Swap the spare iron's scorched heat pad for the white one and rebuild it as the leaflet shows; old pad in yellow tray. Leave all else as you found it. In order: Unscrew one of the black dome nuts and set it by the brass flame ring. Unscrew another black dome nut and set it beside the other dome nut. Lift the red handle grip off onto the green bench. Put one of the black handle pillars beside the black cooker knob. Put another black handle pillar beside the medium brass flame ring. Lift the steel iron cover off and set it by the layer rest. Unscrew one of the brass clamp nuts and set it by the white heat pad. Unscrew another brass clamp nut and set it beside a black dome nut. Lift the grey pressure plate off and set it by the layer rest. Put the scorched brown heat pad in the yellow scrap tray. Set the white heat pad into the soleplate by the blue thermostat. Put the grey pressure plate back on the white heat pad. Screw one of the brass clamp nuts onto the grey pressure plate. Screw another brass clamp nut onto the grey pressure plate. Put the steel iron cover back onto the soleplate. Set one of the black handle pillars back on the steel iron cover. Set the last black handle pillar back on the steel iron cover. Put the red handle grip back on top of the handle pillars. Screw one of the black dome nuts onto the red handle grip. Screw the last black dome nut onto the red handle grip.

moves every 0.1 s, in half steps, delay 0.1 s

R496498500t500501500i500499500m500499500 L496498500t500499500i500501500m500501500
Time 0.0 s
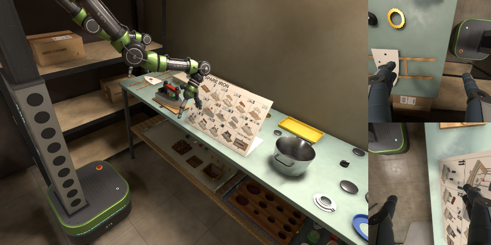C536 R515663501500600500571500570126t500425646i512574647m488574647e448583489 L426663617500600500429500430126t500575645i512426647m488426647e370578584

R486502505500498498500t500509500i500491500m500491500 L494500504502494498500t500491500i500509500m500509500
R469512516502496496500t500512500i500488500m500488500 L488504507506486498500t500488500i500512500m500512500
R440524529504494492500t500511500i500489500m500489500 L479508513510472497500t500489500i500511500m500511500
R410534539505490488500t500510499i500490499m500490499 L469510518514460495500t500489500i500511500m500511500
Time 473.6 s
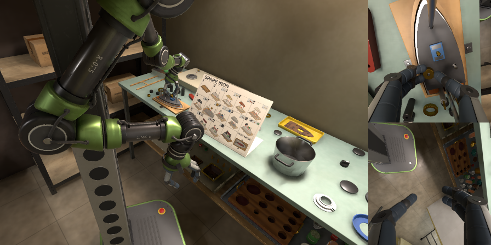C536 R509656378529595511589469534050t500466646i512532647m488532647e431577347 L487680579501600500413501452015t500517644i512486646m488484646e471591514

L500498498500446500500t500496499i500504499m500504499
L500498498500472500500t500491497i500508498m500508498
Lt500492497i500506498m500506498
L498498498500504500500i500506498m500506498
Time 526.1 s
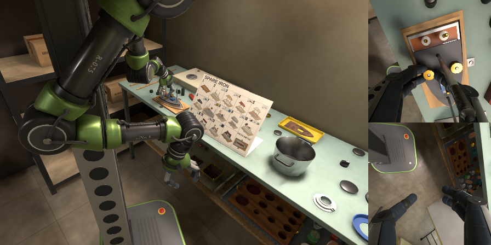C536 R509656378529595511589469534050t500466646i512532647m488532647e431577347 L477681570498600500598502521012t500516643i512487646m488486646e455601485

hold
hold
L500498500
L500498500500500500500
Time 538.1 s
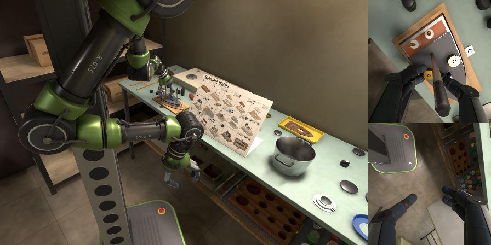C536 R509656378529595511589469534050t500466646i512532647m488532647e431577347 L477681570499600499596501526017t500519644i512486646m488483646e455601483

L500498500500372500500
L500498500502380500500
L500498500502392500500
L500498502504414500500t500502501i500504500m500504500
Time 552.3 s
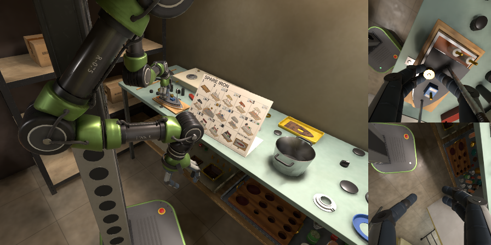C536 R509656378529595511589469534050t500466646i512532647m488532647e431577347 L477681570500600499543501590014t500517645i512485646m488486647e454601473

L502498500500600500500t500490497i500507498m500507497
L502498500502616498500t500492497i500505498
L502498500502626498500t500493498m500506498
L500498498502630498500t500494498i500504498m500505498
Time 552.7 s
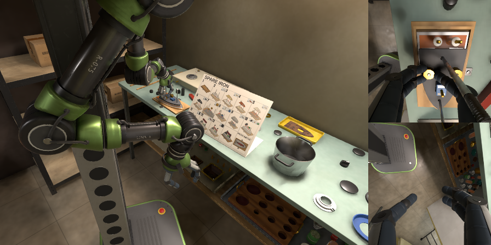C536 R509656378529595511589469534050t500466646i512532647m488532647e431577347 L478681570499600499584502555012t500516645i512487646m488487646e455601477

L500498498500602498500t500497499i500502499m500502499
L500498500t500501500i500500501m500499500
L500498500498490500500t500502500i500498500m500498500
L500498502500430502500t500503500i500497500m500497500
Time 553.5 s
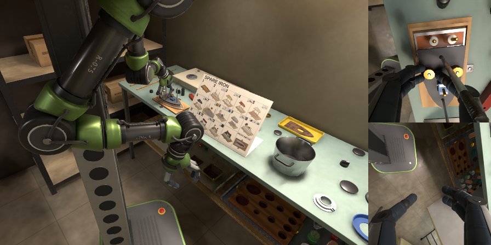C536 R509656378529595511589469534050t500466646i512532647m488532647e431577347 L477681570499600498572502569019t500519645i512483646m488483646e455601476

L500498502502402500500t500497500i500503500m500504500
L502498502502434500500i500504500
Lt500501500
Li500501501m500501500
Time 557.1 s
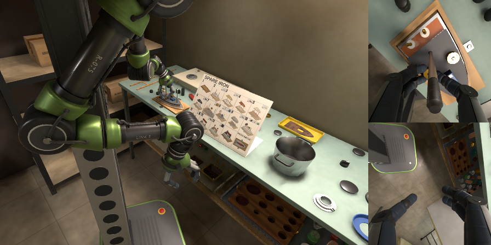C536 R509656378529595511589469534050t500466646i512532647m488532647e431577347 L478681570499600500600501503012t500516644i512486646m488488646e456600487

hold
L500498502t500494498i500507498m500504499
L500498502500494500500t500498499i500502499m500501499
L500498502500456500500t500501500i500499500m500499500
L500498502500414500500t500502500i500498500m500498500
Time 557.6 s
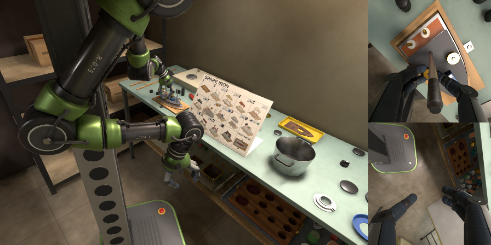C536 R509656378529595511589469534050t500466646i512532647m488532647e431577347 L478681570499600499600501510014t500517644i512486646m488487646e456601486

L500498502500382500500t500502500i500497500m500498500
L500500500502372500500i500498500
L500500498502380500500
L500500498502390500500
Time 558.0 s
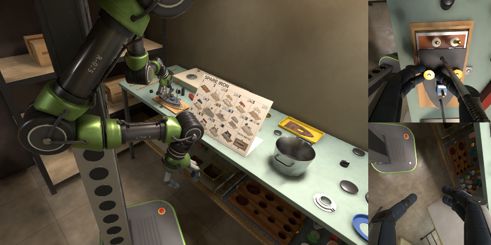C536 R509656378529595511589469534050t500466646i512532647m488532647e431577347 L477681570499600498574502567018t500519644i512483646m488484647e455601478

L500498500502412500500t500497501i500504500m500505500
L502498502502444500500t500502501
L502498502502476500500i500504500m500500501
Lt500499500i500501500m500503499
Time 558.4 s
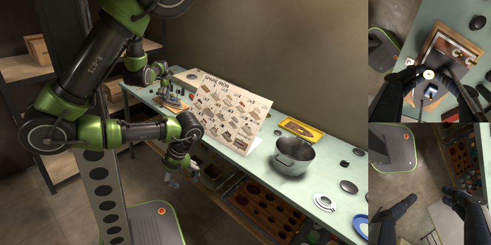C536 R509656378529595511589469534050t500466646i512532647m488532647e431577347 L477680570500600499535501594018t500520645i512485647m488484648e454601473

L502500500500514500500t500493498i500504498m500506497
L502500498498544500500t500488496i500507497m500510496
L502500498498576500500t500488496i500509497m500511496
L502500498500602500500t500492497i500507498m500509497
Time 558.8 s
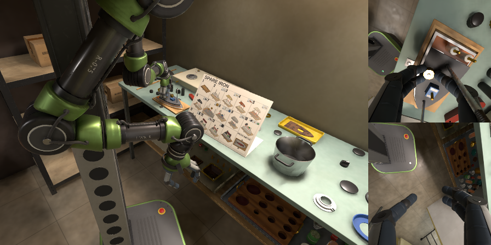C536 R509656378529595511589469534050t500466646i512532647m488532647e431577347 L477681570499600498553502585013t500517645i512487646m488486647e455601474

L502500498500618498500i500505499m500506498
L502498498500628498500t500492497i500506498m500506498
L500498500500630496500m500505498
L500498500500602496500t500496499i500504499m500501500
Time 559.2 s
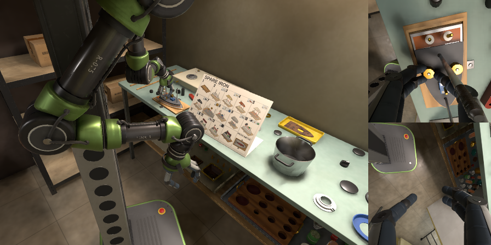C536 R509656378529595511589469534050t500466646i512532647m488532647e431577347 L478681569498600499593502537012t500516645i512485647m488489646e455601479

Lt500501500i500502499m500497500
L500498506500492498500t500502500i500501499m500495501
L500500506500434500500t500504500i500500499m500493501
L502500504500412500500
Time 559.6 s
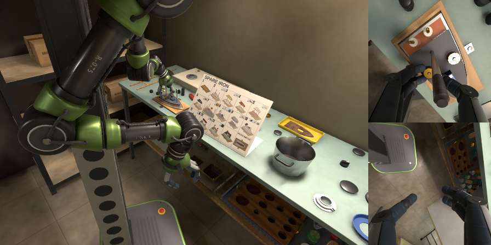C536 R509656378529595511589469534050t500466646i512532647m488532647e431577347 L478681570499600500598501519017t500518645i512484647m488486646e455601484

L502498500500422500500
L502498498500442500500
L500498500500454500500t500498500
L500500498500456500500m500501499
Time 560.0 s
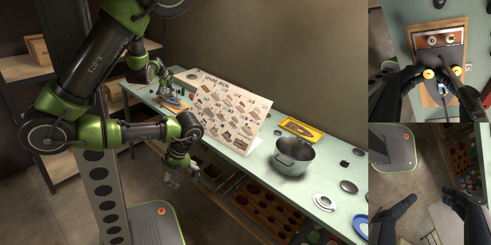C536 R509656378529595511589469534050t500466646i512532647m488532647e431577347 L478680570499600499584501555019t500520644i512483646m488483647e455601479

L500500500502456500500i500499500
L498500500502444500500t500501501i500498500m500498500
L498500498500426500500
L498500498500416500500t500498501i500504500m500503501
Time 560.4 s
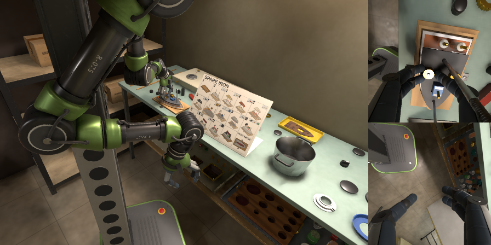C536 R509656378529595511589469534050t500466646i512532647m488532647e431577347 L477681570499600499559501581019t500519645i512482646m488483646e455601474

L500498500502438500500t500499500
L502498500502468500500t500501500
Lt500501500i500505500m500501500
L500500500500504500500t500497499i500501500m500503499
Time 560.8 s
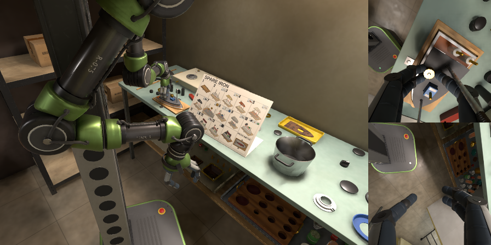C536 R509656378529595511589469534050t500466646i512532647m488532647e431577347 L478680570500600499534501594017t500519645i512485647m488485647e454601473

L500500500498534500500t500492497i500505498m500506497
L500500498498566500500t500490497i500506497m500507497
L502500498500596500500
L502500498500614498500
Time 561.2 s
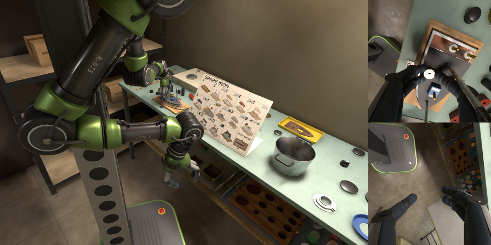C536 R509656378529595511589469534050t500466646i512532647m488532647e431577347 L478681570499600498562502579013t500517645i512486646m488488646e455601475

L502498498500624498500t500491497i500507498
L500498498500630498500t500491497i500508497m500504499
L500498500502612498500t500495498i500505498m500502499
L500498502500572498500t500499500i500501500m500499500
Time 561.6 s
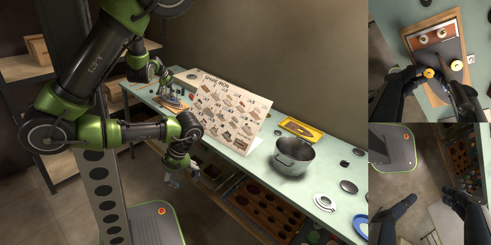C536 R509656378529595511589469534050t500466646i512532647m488532647e431577347 L478681569499600500599501517011t500516645i512484647m488491645e455601484

L500498504500512498500t500502500i500500499m500496500
L500498506500448500500t500504501i500500499m500495501
L500500506500400502500t500504500
L500498504500376502500
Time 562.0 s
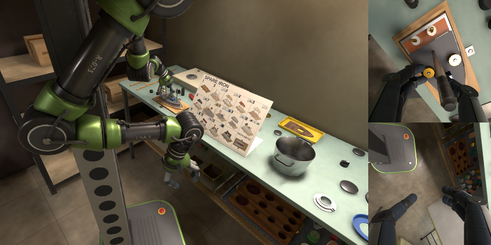C536 R509656378529595511589469534050t500466646i512532647m488532647e431577347 L478681570499600499597501523016t500518645i512483646m488488645e455601485

L500498502502384500500m500498500
L500498502504414498500t500499500
L500498502504444498500
L500500500502460500500
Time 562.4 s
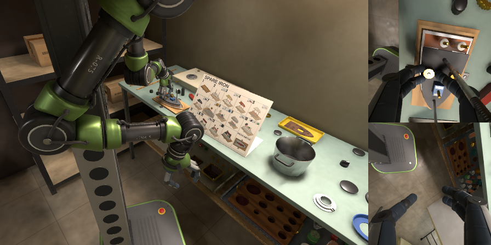C536 R509656378529595511589469534050t500466646i512532647m488532647e431577347 L478681570500600499563501578018t500519645i512483646m488485646e455601475

L500500500500466502500
L500500500500468502500
L500500500500468500500m500501500
L500500498500468500500
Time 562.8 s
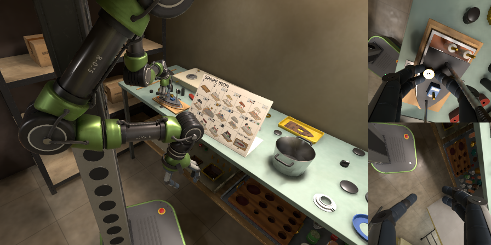C536 R509656378529595511589469534050t500466646i512532647m488532647e431577347 L478681570500600499545501589018t500519645i512483646m488484646e455601474

L500498498500472500500t500497501i500503501m500498501
L500498498
Lt500501501i500504501
L500500500500500500500t500499499i500501499m500501500
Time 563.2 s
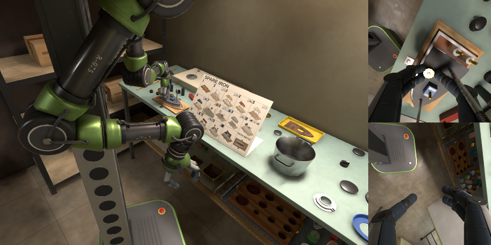C536 R509656378529595511589469534050t500466646i512532647m488532647e431577347 L478680570500600499534501594017t500518646i512484647m488483646e454601473

L500500498500516500500t500495498i500503498m500504499
L500500498500548500500t500490496i500505497m500506498
L500500498500578500500t500493498m500504499
L500500498500604500500t500493498i500505499m500503499
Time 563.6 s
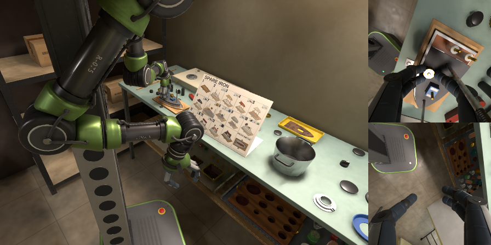C536 R509656378529595511589469534050t500466646i512532647m488532647e431577347 L478681570499600499549501587014t500517645i512485646m488486646e454601473

L502500498500620500500t500491497m500503499
L502498498500628498500t500490497i500507498m500504499
L502498498500628498500t500490496i500507497
L500498498500596496500t500490496i500509497m500505499
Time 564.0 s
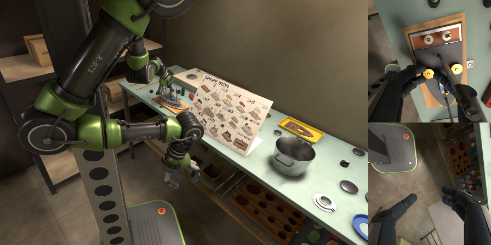C536 R509656378529595511589469534050t500466646i512532647m488532647e431577347 L478681570498600499596502526012t500515645i512484647m488488645e455601483

L500498500500554498500t500489496i500512496
Li500514495m500502499
hold
hold
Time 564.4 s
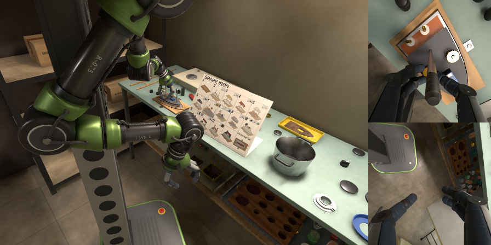C536 R509656378529595511589469534050t500466646i512532647m488532647e431577347 L478681569499600500600501503011t500514644i512482647m488490645e456600486

Lt500492497i500513496
Lt500497499i500505499m500501500
Lt500501500i500499500m500499500
L500496504t500502500i500498500m500498500
L500482504t500503500i500497500m500497500
L500460504t500504500i500497500m500496500
L500426506
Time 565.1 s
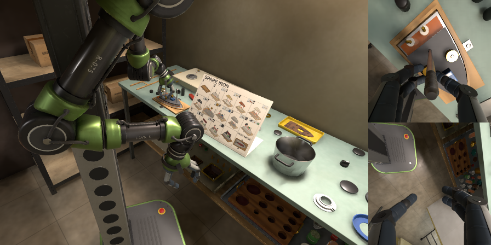C536 R509656378529595511589469534050t500466646i512532647m488532647e431577347 L478678570500600500600500503016t500517644i512479647m488487645e456601486

L502400504t500502500i500500499m500496500
L508382508500494500500t500502501m500495501
L517378515500490500500t500506501i500498500m500492502
L533392530500480500500t500514501i500489500m500484501
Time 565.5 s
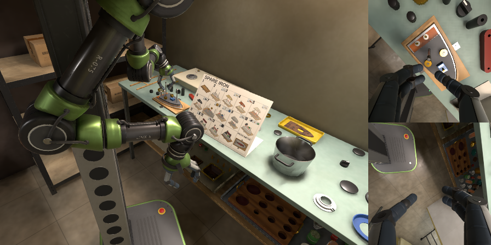C536 R509656378529595511589469534050t500466646i512532647m488532647e431577347 L479662571499600500600501504021t500519645i512479646m488483645e455601484

L548416545500472500500t500521500i500481500m500478501
L565456561500462500500t500526500i500475500m500473500
L578490574500456500500t500528500i500472500m500471500
L582530578500454500500t500529500i500471500m500471500
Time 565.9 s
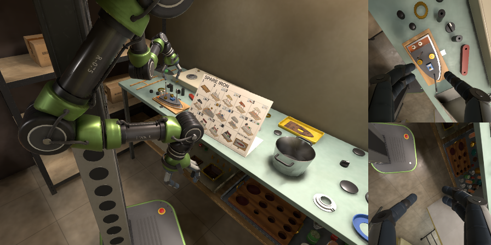C536 R509656378529595511589469534050t500466646i512532647m488532647e431577347 L487649579499600500598501522065t500542646i512459647m488460647e457600489

L580556576500456498500m500479500
L569576566502462498500i500488499m500488499
L555582551502468498500
L534572532502478500500
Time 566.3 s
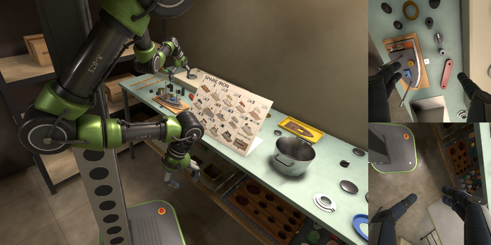C536 R509656378529595511589469534050t500466646i512532647m488532647e431577347 L502661593500600499588501548114t500566646i512435647m488435647e463597503

L519556517502488500500t500501500
L506532504
hold
L498502498
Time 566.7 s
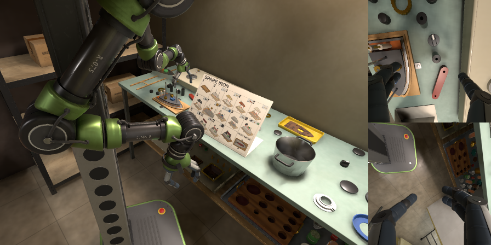C536 R509656378529595511589469534050t500466646i512532647m488532647e431577347 L504668596499600499585501552116t500567646i512434647m488434646e464596506

hold
hold
B499502500
B498508500
B495517500
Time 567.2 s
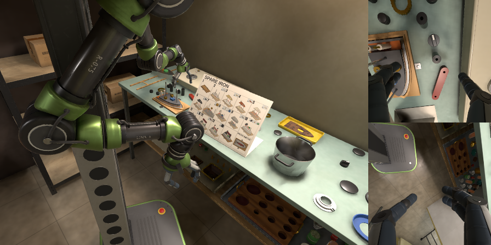C536 R509656378529595511589469534050t500466646i512532647m488532647e430577348 L504668596499600500585501552116t500567646i512434647m488434646e464596507

B492526500
B489535500
B486542500
B484548500
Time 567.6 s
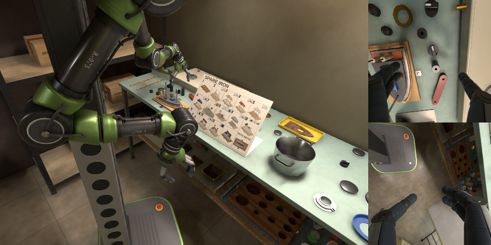C536 R502657388529595511589469534050t500466646i512532647m488532647e422576360 L497668606499600500585501552116t500567646i512434647m488434646e455596518

B483553500
B482558501
B481561501
B480562500
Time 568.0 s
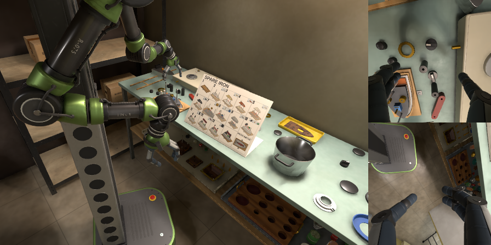C536 R489656405529595511589469534050t500466646i512532647m488532647e411577375 L484668623500600500585500552116t500567646i512434647m488434646e444596533

B480562500
B481561500
B482558500
B483554500
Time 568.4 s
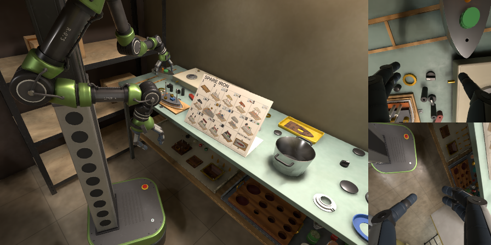C536 R472656428529595511589469534050t500466646i512532647m488532647e395577397 L467668646500600500585501553116t500567646i512434647m488434646e428596555

B484549501
B486543501
B488536500
B491528500
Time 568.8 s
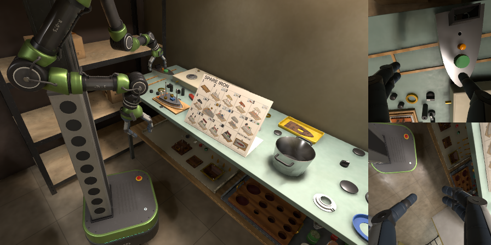C536 R459656447529595511589469534050t500466646i512532647m488532647e381577415 L454668664500600500585501553116t500567646i512434647m488434646e414596573

B494519500
B497510500
hold
hold
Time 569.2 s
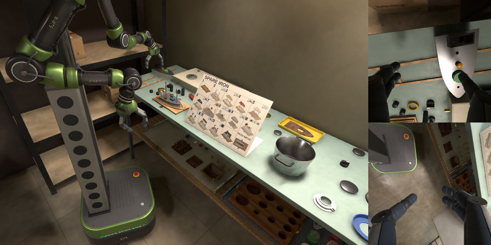C536 R453656454529595511589469534050t500466646i512532647m488532647e375577424 L448668671500600499585500553116t500567646i512434647m488434646e408596581

hold
hold
hold
hold
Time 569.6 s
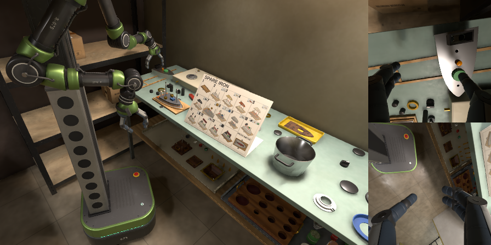C536 R454656453529595511589469534050t500466646i512532647m488532647e376577422 L449668671499600500585501553116t500567646i512434647m488434646e409596581

hold
hold
hold
hold
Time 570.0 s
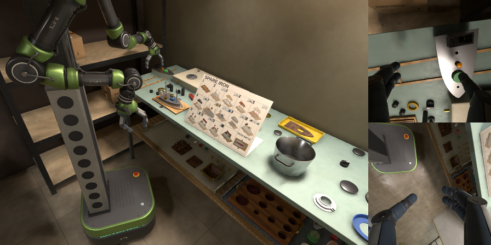C536 R454656454529595511589469534050t500466646i512532647m488532647e376577422 L448668671500600500585501553116t500567646i512434647m488434646e409596581

L512498505500494500500
L525500513500488500500
L547502526500480500500
L562504535502472500500
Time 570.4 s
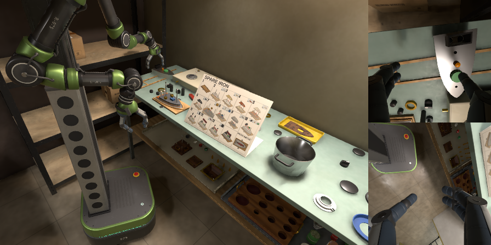C536 R454656454529595511589469534050t500466646i512532647m488532647e376577422 L451668673500600500583501556116t500567646i512434647m488434646e410594584

L570508540502470500500
L566514537502470498500
L549520527502478498500
L529520516502486498500
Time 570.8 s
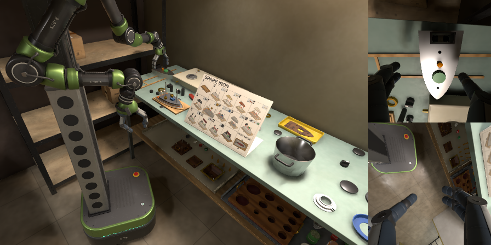C536 R454656454529595511589469534050t500466646i512532647m488532647e376577422 L461670679499600500573501568116t500567646i512434647m488434646e416591590

L514514505
L504504500500498500500
hold
hold
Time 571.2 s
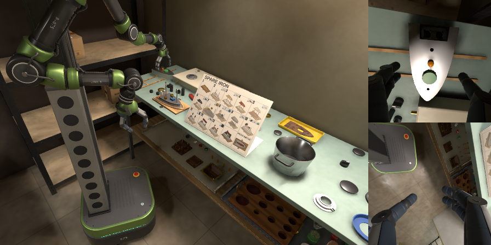C536 R454656454529595511589469534050t500466646i512532647m488532647e376577422 L465673681500600500569500573116t500567646i512434647m488434646e419588594

hold
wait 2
L498512500
L498528502500498500500
L498544502
